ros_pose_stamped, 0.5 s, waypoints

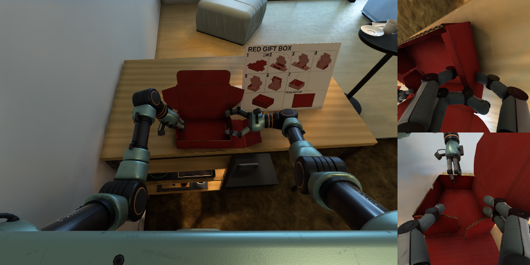R 575 -128 901, 11 97 -23, 99 -9 12, 72, tips 0 -45 145, 12 44 147, -12 45 147. L 568 79 871, 14 -40 -91, 33 88 -34, 1, tips 0 29 137, 12 -1 139, -12 23 90. Base. Head 0 57. Camera 113 -1 1534, 55 0 -84, 0 -100 0
right_pose: {position: {x: 0.5747, y: -0.1280, z: 0.9005}, orientation: {x: -0.551, y: -0.556, z: -0.490, w: 0.383}}
right_gripper: {position: 0.0724}
right_thumb: {thumb_x: 0.0000, thumb_y: -0.0449, thumb_z: 0.1449}
right_index: {index_x: 0.0115, index_y: 0.0443, index_z: 0.1468}
right_middle: {middle_x: -0.0115, middle_y: 0.0449, middle_z: 0.1470}
left_pose: {position: {x: 0.5677, y: 0.0786, z: 0.8707}, orientation: {x: 0.150, y: 0.965, z: -0.191, w: 0.101}}
left_gripper: {position: 0.0006}
left_thumb: {thumb_x: 0.0000, thumb_y: 0.0287, thumb_z: 0.1370}
left_index: {index_x: 0.0115, index_y: -0.0005, index_z: 0.1386}
left_middle: {middle_x: -0.0115, middle_y: 0.0225, middle_z: 0.0904}
base: {forward: 0.0000, left: 0.0000, turn_left: 0.000}
head: {pan: -0.002, tilt: 0.999}

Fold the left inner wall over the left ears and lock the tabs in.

right_pose: {position: {x: 0.5753, y: -0.1283, z: 0.8934}, orientation: {x: -0.555, y: -0.555, z: -0.485, w: 0.386}}
right_gripper: {position: 0.0751}
right_thumb: {thumb_x: 0.0000, thumb_y: -0.0487, thumb_z: 0.1454}
right_index: {index_x: 0.0115, index_y: 0.0446, index_z: 0.1468}
right_middle: {middle_x: -0.0115, middle_y: 0.0424, middle_z: 0.1469}
left_pose: {position: {x: 0.5648, y: 0.0777, z: 0.8451}, orientation: {x: 0.150, y: 0.965, z: -0.197, w: 0.083}}
left_gripper: {position: 0.0000}
left_thumb: {thumb_x: 0.0000, thumb_y: 0.0320, thumb_z: 0.1373}
left_index: {index_x: 0.0115, index_y: -0.0017, index_z: 0.1393}
left_middle: {middle_x: -0.0115, middle_y: 0.0204, middle_z: 0.0994}
base: {forward: 0.0001, left: 0.0001, turn_left: 0.000}
